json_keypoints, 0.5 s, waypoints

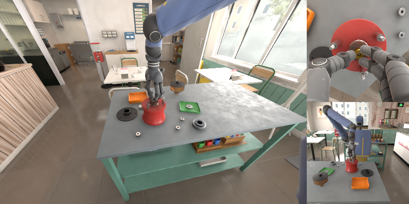R 668 -80 1009, 0 0 -100, -81 -59 0, 7, tips 0 -16 176, 15 14 177, -15 13 177. Camera 143 -15 1336, 82 -10 -57, -12 -99 0
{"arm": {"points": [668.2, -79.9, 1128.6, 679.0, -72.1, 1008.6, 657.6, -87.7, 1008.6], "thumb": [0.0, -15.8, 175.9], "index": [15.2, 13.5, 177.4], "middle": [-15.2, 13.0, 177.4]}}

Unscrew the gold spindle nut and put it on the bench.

{"arm": {"points": [664.7, -78.3, 1126.7, 664.0, -68.3, 1006.7, 665.2, -88.2, 1006.7], "thumb": [0.0, -11.1, 174.1], "index": [15.2, 11.5, 176.8], "middle": [-15.2, 12.7, 178.0]}}
